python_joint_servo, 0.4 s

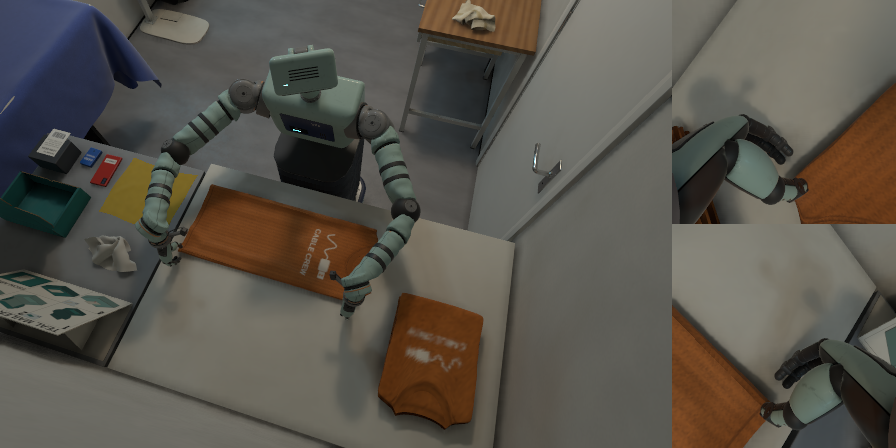R joints 76 52 -44 61 102 -106 53, 644 -314 42, -44 0 -90, 90 1 -44, 29, tips 13 19 104, 18 60 106, 3 60 105. L joints 81 53 -53 61 106 -101 54, 646 297 42, -45 0 -89, -89 0 45, 29, tips 13 -19 105, 18 -60 105, 3 -60 105. Torso joints 157. Base. Camera 950 332 1315, -40 -11 -91, -28 96 1
right.servo_j([1.331, 0.914, -0.760, 1.068, 1.778, -1.851, 0.924])
right.gripper.move(0.029)
right.move_thumb(0.013, 0.019, 0.104)
right.move_index(0.018, 0.060, 0.106)
right.move_middle(0.003, 0.060, 0.105)
left.servo_j([1.407, 0.932, -0.929, 1.073, 1.845, -1.767, 0.947])
left.gripper.move(0.029)
left.move_thumb(0.013, -0.019, 0.105)
left.move_index(0.018, -0.060, 0.105)
left.move_middle(0.003, -0.060, 0.105)
torso.move(0.157)
base.move(0.000, 0.000, 0.000)

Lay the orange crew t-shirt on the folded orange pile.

right.servo_j([1.268, 1.037, -0.701, 1.336, 1.652, -1.702, 0.992])
right.gripper.move(0.028)
right.move_thumb(0.013, 0.018, 0.104)
right.move_middle(0.003, 0.059, 0.105)
left.servo_j([1.363, 1.065, -0.874, 1.337, 1.697, -1.612, 1.017])
left.move_middle(0.004, -0.061, 0.105)
